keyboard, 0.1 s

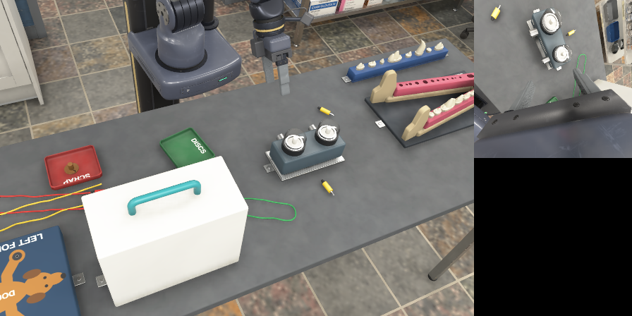R 149 697 785, 24 91 -34, 28 -40 -87, 80. Camera 1756, 6 78 62, 100 -8 0

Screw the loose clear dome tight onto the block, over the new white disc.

esc
